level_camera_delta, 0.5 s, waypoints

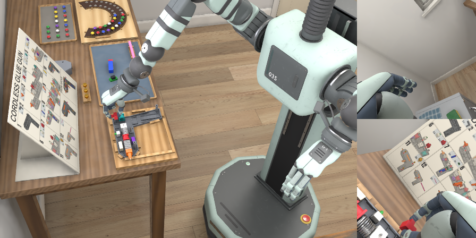R -167 1020 962, 1 100 0, -97 1 -25, 7, tips 13 25 104, 13 52 105, 6 38 52, -8 36 47. L 314 791 561, 0 100 0, 80 0 60, 81, tips 13 10 103, 18 -89 104, 3 -89 105, -11 -90 102. Base. Camera 1096, 3 73 68, 100 -4 0

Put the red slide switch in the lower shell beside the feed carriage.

R500519500500500500493t502514496i502487496m500500501r500499501 L499500501500500500500 B499499500
